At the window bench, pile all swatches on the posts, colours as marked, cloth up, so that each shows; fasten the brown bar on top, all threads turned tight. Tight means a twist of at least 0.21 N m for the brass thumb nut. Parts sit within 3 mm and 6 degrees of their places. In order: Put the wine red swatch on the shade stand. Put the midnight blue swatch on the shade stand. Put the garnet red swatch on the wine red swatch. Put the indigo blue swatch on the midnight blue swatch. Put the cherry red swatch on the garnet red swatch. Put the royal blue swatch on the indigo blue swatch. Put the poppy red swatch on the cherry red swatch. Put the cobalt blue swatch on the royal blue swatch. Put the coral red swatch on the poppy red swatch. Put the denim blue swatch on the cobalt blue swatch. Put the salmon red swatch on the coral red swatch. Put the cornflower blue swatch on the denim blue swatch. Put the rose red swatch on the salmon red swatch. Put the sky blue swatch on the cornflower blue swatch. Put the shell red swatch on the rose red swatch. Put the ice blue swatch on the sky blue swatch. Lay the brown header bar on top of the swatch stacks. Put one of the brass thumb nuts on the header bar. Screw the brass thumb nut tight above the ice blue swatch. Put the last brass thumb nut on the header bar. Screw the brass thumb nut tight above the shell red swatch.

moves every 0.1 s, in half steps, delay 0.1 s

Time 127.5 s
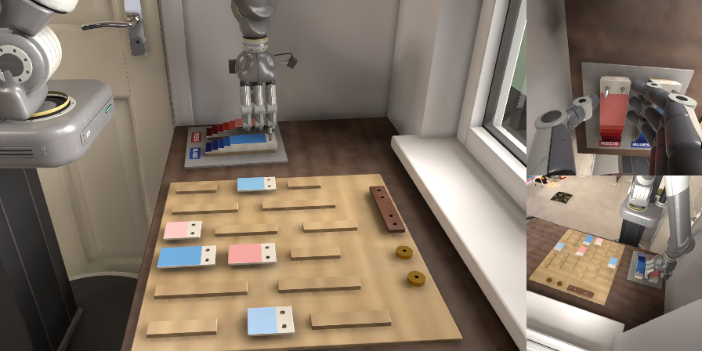C530 R494624535500600499510499401051t500462676i530536678m500536678r470536678e446486484

R497448492e473478482
R495430478e458468472
R492440449e449464468
R484470420e452468463
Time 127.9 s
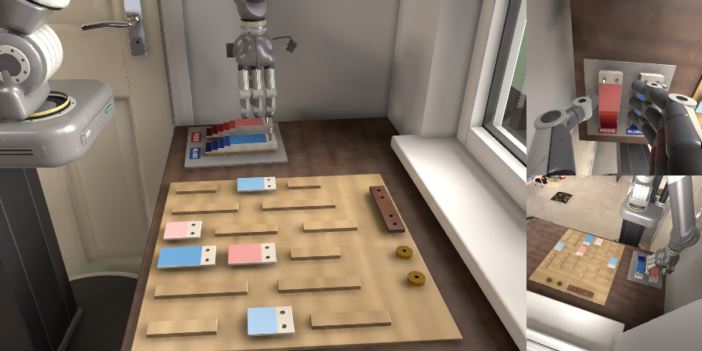C530 R494611531501600499510499401052t500461676i530537678m500536678r470536678e439481480

R477496402e457474461
R478504395499502502500e458478463
R480504396
R479502398
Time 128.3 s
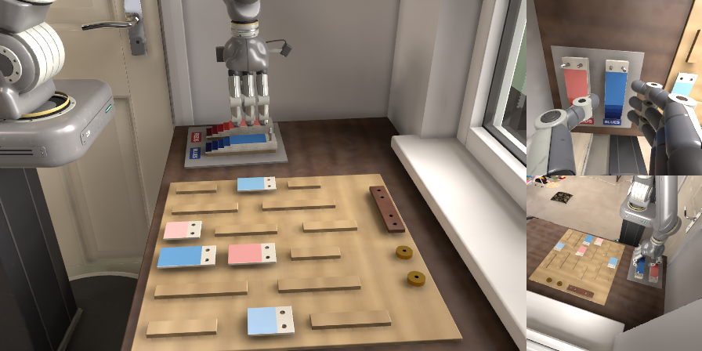C530 R489610510500600499509499400052t500461676i530537678m500536678r470536678e429475472

R477502397500502500500
R477502397
R479504398497502501500
R479504398497502501500
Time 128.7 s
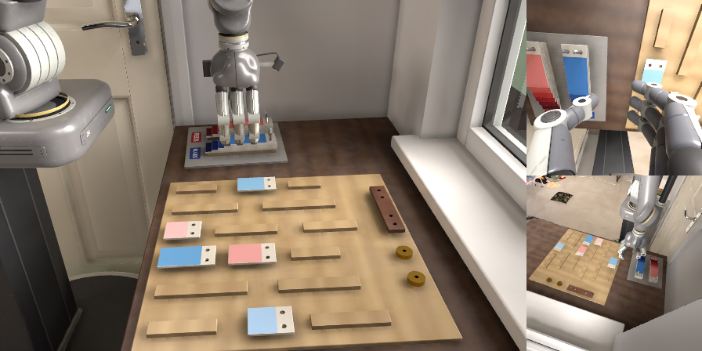C530 R484610487500600499508499400052t500461676i530537678m500536678r470536678e419471467

R477504397499502502500
R477502397
R479502398500502500500
R479502398
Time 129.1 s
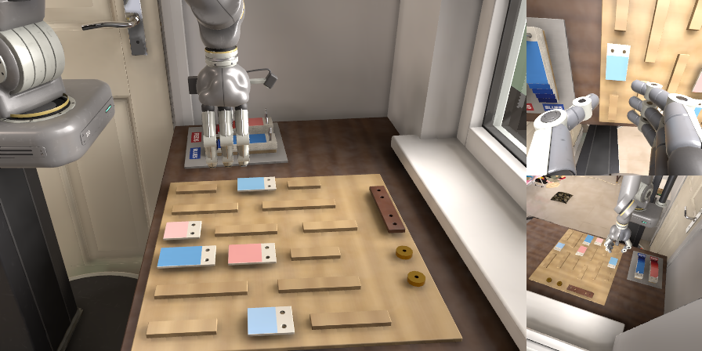C530 R480611468500600499507499400052t500461676i530537678m500536678r470536678e413469463

R479502398497502501500
R479504398497502501500e492502471
R479504398
R477502397500502500500
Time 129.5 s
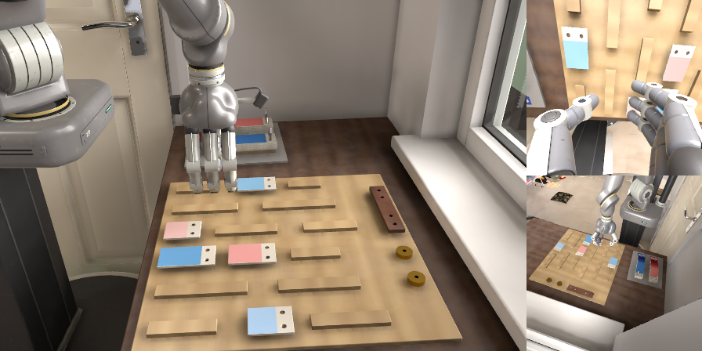C530 R474612442500600499506499400052t500461676i530537678m500536678r470536678e410469458

R477502397500504500500
R479504398
R480512405
R482528415
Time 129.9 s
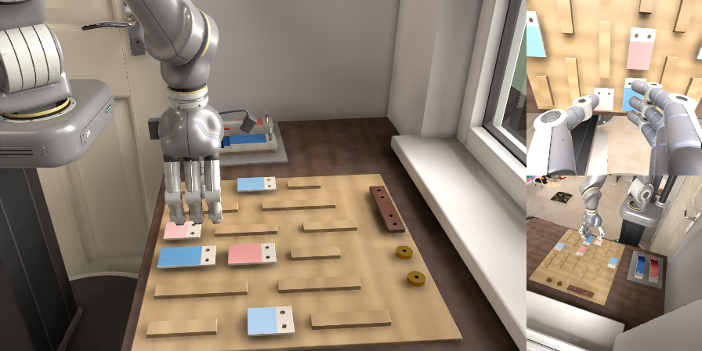C530 R470613419500600500504500400052t500461676i530537678m500536678r470536678e410471450

R486540437
R495542470
R498536495e517514475
R501530503e513510482
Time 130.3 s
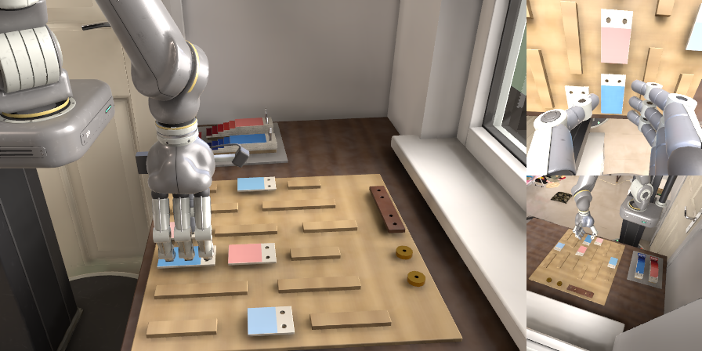C530 R467621408500600500504500400052t500461676i530537678m500536678r470536678e414474441

R499520502e510506489
R499508502e504502497
hold
hold
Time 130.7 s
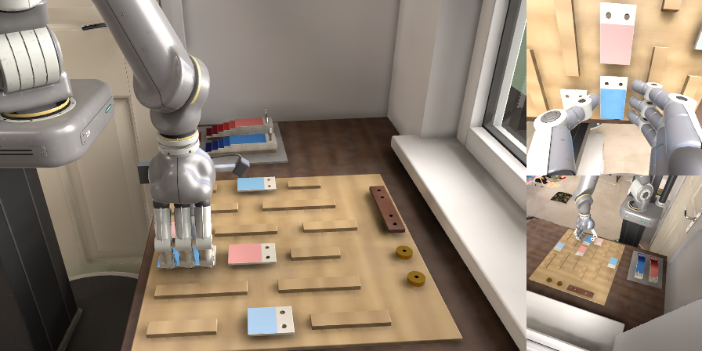C530 R467625409500600499504499400052t500461676i530537678m500536678r470536678e416476438

hold
R502510501
R502520501
R502524501
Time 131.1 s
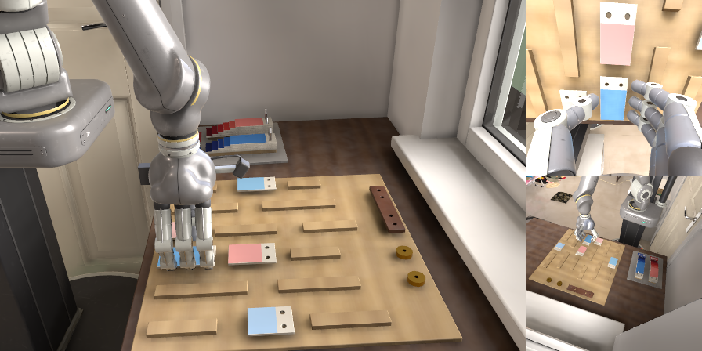C530 R467626409500600499504499400052t500461676i530537678m500536678r470536678e416477438

R500520500
R500510500
R500504500
hold
Rm500501500
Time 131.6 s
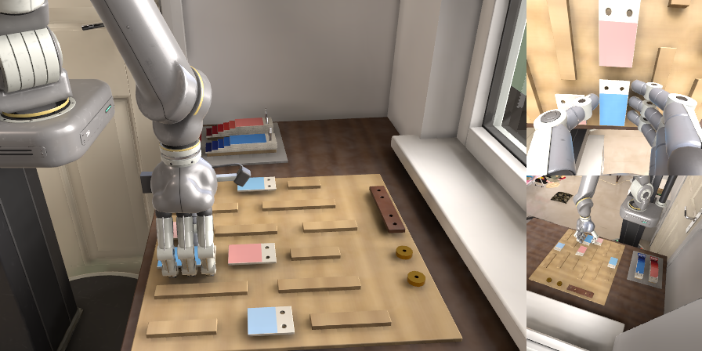C530 R468629409500600499504499400050t500461676i530536678m500535678r470535678e419478436

Rt500503500i500496500m500496500r500496500
Rt500502500i500499500m500499500r500499500
Rt500505500i500497500m500497500r500498500
Rr500498500
R500502500
R500494500t500505499i500498499m500498499
R500482500t500505499i500497499m500497499r500498499
R501454503t500505499r500497499
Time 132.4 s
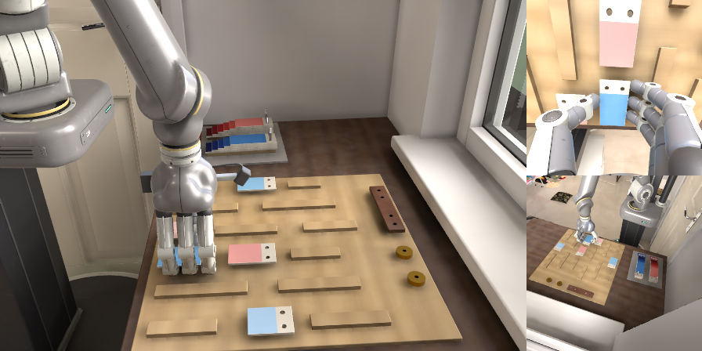C530 R468629409500600499504499400047t500464676i530534678m500534678r470534678e418478436

R504430511i500498500m500497500
R511426537
R517434564r500498500
R523460585
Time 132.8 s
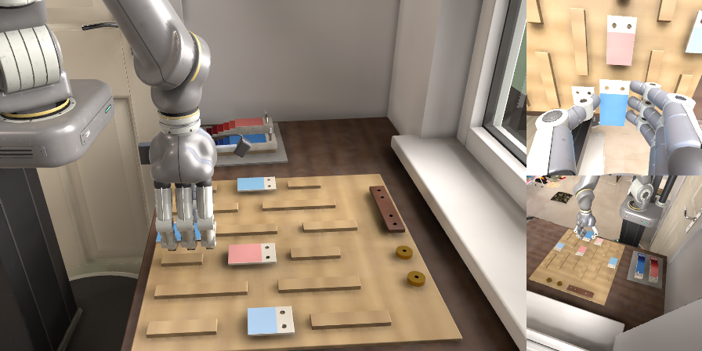C530 R469616413500600499504499400046t500464676i530534678m500533678r470533678e412472445

R527484598
R529498604502498501500
R529498604
R527500603502498501500
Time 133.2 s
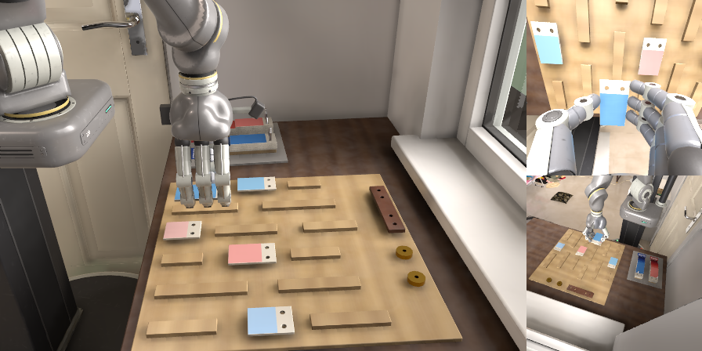C530 R474610433500600499505499400046t500464676i530534678m500533678r470533678e410470455

R527500603e513502513
R527500603
R528498601501498498500
R529500604
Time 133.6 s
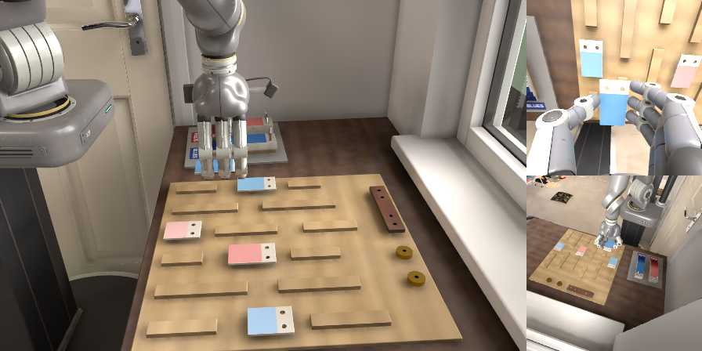C530 R480610456499600499505499400046t500464676i530534678m500533678r470533678e412470460

R527500603502498501500
R528500601
R529500604
R529500604503498499500
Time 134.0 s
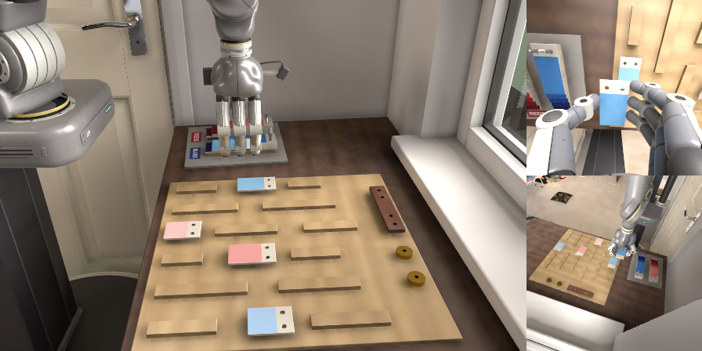C530 R487610479499600499507499400046t500464676i530534678m500533678r470533678e419471464

R528500601e542516514
R529500599e545518518
R526502596e544520524
R518512572
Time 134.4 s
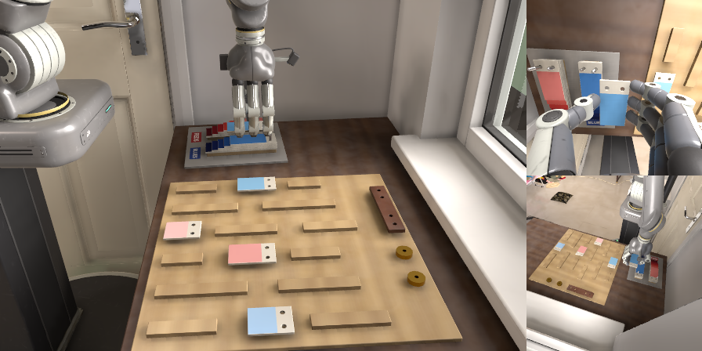C530 R493610501499600499507499400046t500464676i530534678m500533678r470533678e429475468

R511520541
R505516516
hold
hold
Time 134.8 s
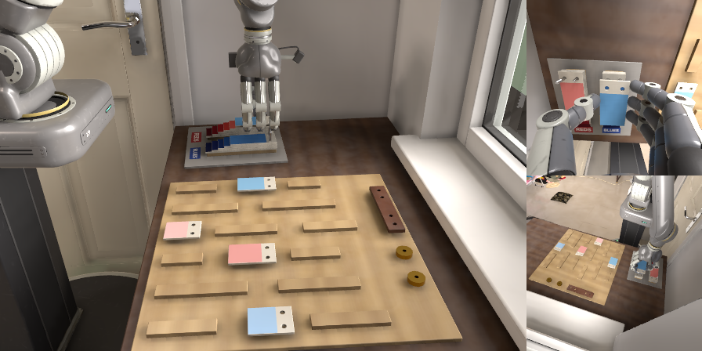C530 R496613512499600499508499400046t500464676i530534678m500533678r470533678e435478472

hold
R500508500500498500500
R499516502500496500500
R500514500
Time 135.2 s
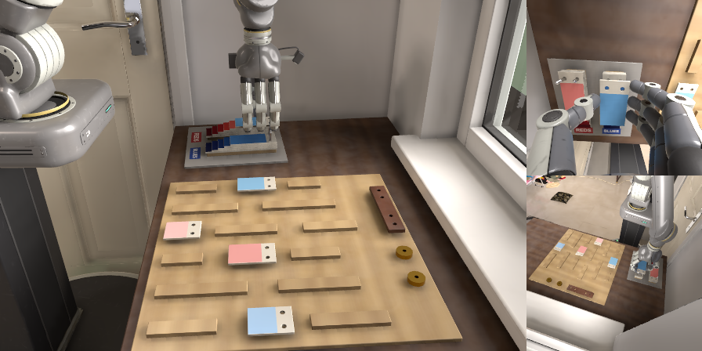C530 R496614512500600500508500400046t500464676i530534678m500533678r470533678e436478471

hold
R500500500
hold
R502500501
R502502501
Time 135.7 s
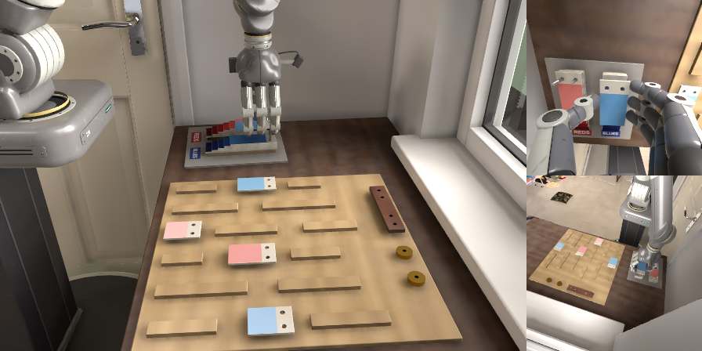C530 R496616512500600500509500400046t500464676i530534678m500533678r470533678e437479472

R500512500
R498520499
R498516499
hold
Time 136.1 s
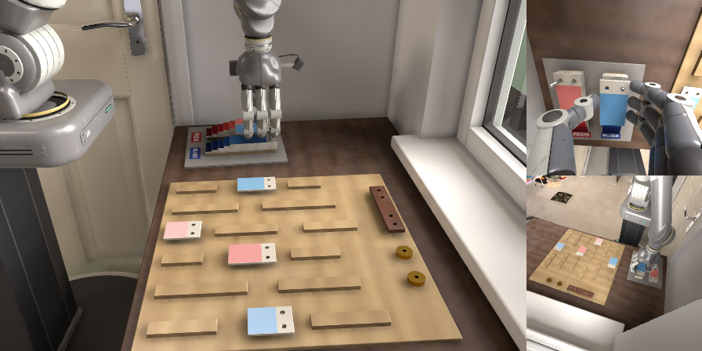C530 R496618512499600500509500400046t500464676i530534678m500533678r470533678e438480472

hold
R501500498
hold
R502502501
R499512502
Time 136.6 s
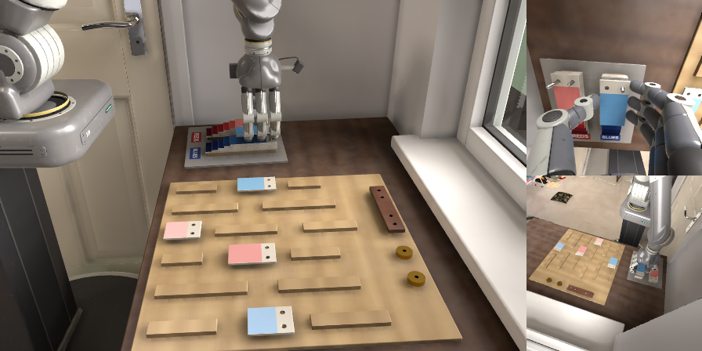C530 R496619512500600500509500400046t500464676i530534678m500533678r470533678e439480472

R498520499
R498520499
R500516500
hold
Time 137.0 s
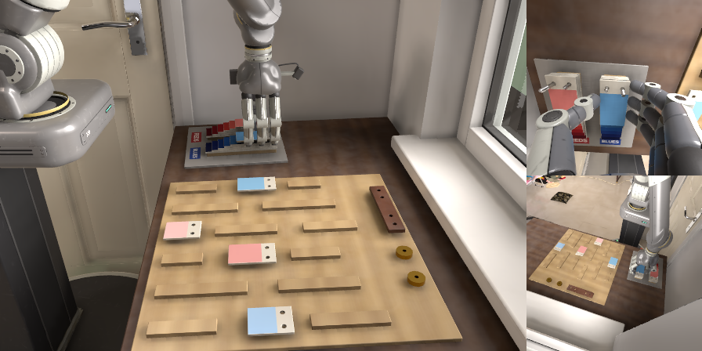C530 R496623512499600500509500400046t500464676i530534678m500533678r470533678e441482472

R500502500
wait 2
Rt500502500i500499500m500499500r500499500
Rt500499500i500499500m500499500r500499500
Rt500498500i500502500m500502500r500502500
Rt500498500
Ri500502500m500502500r500502500
hold
R500488500i500501500m500502500r500501500
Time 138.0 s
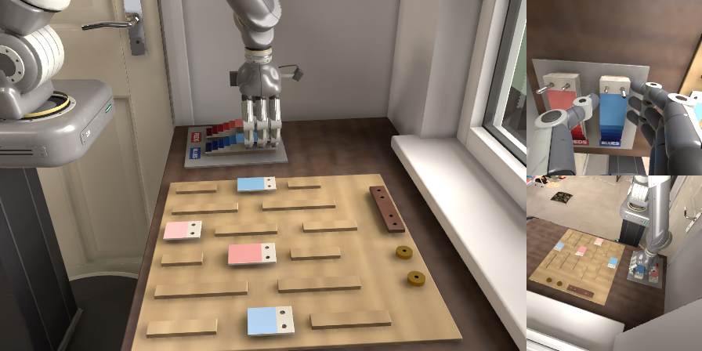C530 R496624512500600500509500400050t500462676i530535678m500535678r470535678e442482473

R500466500m500501500r500501500
R499446488r500501500
R498432468
R499444439500500500500e448472470
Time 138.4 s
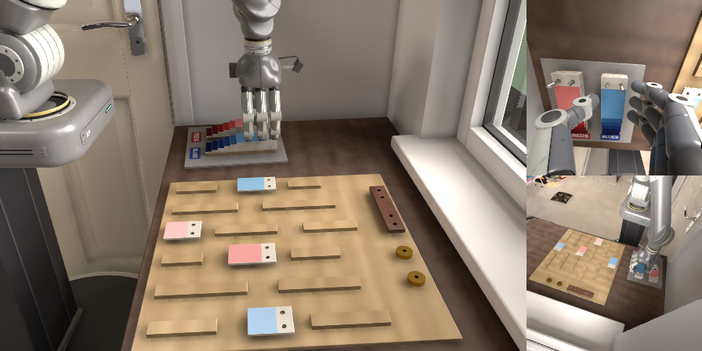C530 R496619512500600500509500400052t500462676i530536678m500536678r470536678e437479472

R498474410e462482463
R498500392499502502500e475490465
R497506389e478494467
R496504391499502502500e480494468
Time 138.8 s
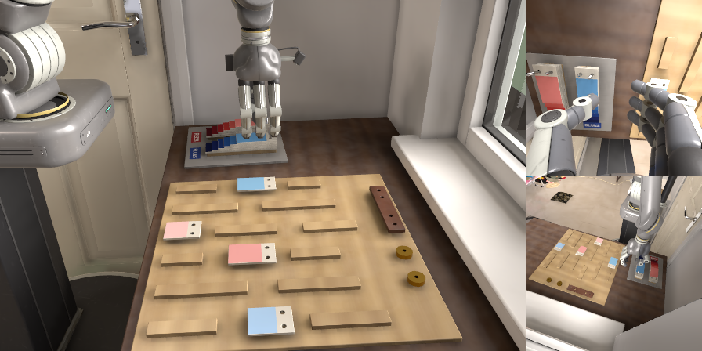C530 R496610496500600500509500400052t500462676i530536678m500536678r470536678e428475465

R497504389500504500500
R498506387
R497504389497502501500
R497502389497502501500
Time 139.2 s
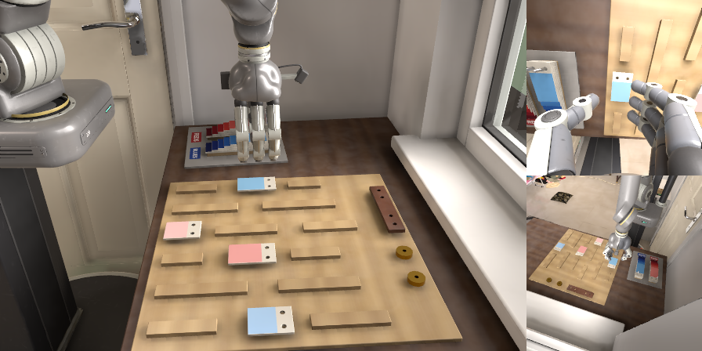C530 R495611472500600500507500400052t500462676i530536678m500536678r470536678e424474458

R496504391
R497506389498502499500
R497504389498504499500e497510456
R497502389
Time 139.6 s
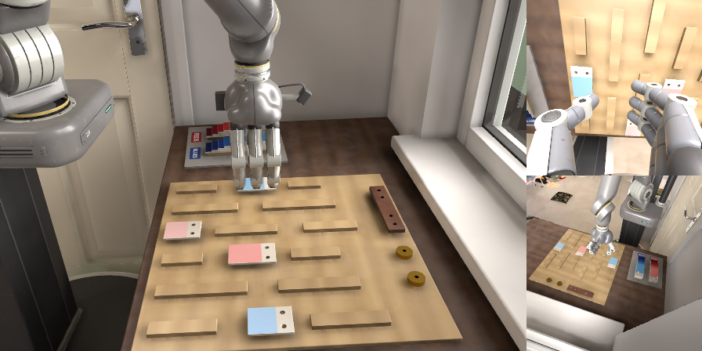C530 R494612448500600500506500400052t500462676i530536678m500536678r470536678e423475451

R497504389
R498512396499502502500
R498524401
R497536425498502499500
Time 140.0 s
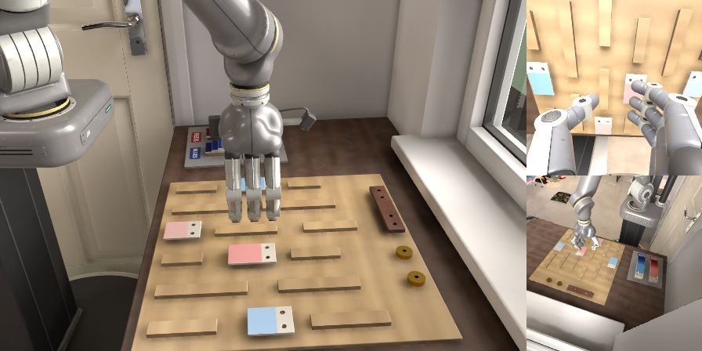C530 R493613420499600500504500400052t500462676i530536678m500536678r470536678e423478441

R499544462
R500542491
R500534500
R499520502
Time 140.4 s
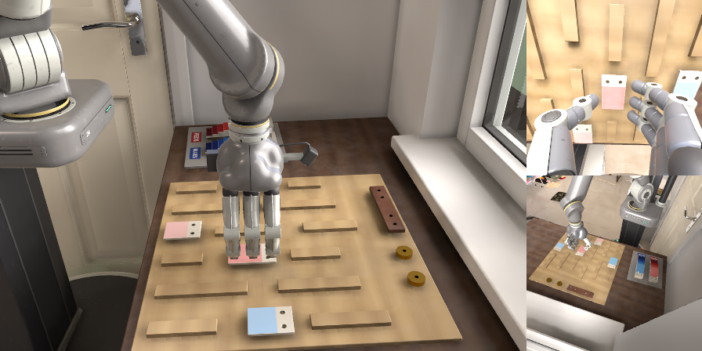C530 R493622410499600499503499400052t500462676i530536678m500536678r470536678e427483433

hold
hold
R500500500
hold
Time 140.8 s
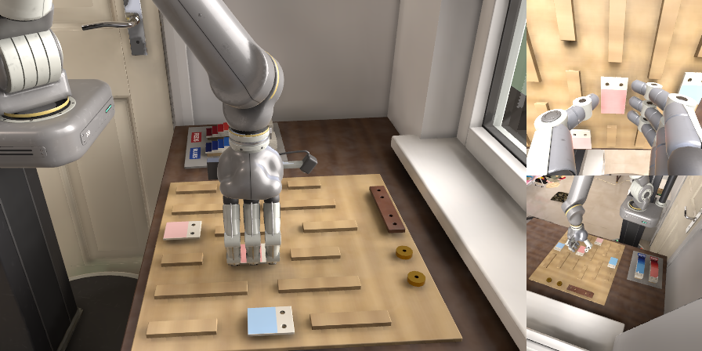C530 R493625410500600499503499400052t500462676i530536678m500536678r470536678e429484433

R500506500
R500514500
R500520500
R499522502
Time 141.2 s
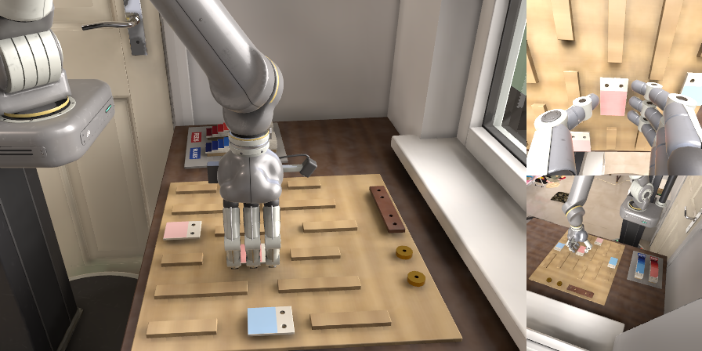C530 R493627410500600499503499400052t500462676i530536678m500536678r470536678e430485432

R499518502e505510489
hold
hold
Rt500499500
